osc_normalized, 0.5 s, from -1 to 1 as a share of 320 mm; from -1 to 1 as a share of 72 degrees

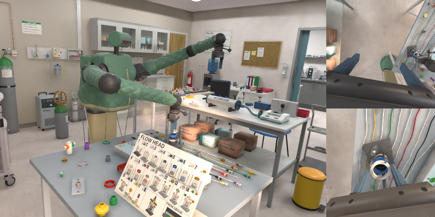R 678 27 115, 0 0 -100, 37 -93 0, 52. L 743 433 547, 0 0 -100, 0 -100 0, 110. Base. Camera 1641 -1220 642, -63 74 -23, 75 66 5

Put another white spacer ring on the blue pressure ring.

[0.001, 0.003, -0.057, -0.002, 0.002, 0.007, 0.17, 0.000, 0.000, 0.000, 0.000, 0.000, 0.000, -1.00, 0.000, 0.000, 0.000]
